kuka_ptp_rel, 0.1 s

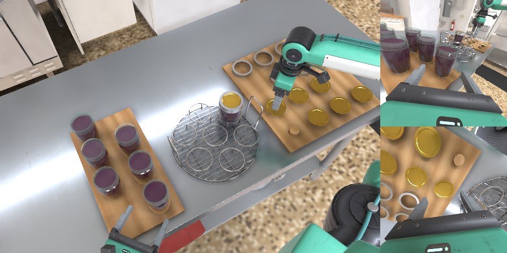R joints 79 100 -86 114 89 -83 -2, 383 -582 93, 0 1 -100, -27 96 1, 84. L joints 26 37 -59 127 -137 28 -1, 434 -48 67, 33 -91 -24, -94 -34 0, 92. Torso joints 666. Base. Camera 194 31 882, 35 -38 -86, -75 -66 -2

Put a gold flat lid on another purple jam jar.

R: PTP_REL {A1 -0.47, A2 -0.01, A3 -0.47, A4 -0.13, A5 -0.15, A6 0.98, A7 -0.70}
